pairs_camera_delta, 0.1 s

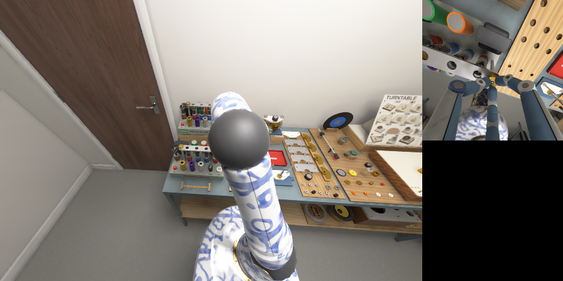R 58 33 713, 0 67 75, 98 15 -13, 10, tips 0 -12 144, 13 6 145, -12 6 145. Base. Head 3 48. Camera 1614, 0 -67 -74

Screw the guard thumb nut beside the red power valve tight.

position x=+0 y=+8 z=+10 rotation rx=-0.3 ry=+0.3 rz=+0.2 grip=+36 thumb thumb_x=+0 thumb_y=+34 thumb_z=-27 index index_x=-43 index_y=-24 index_z=-48 middle middle_x=+42 middle_y=-24 middle_z=-46 | base forward=+0 left=+0 turn_left=+0.0
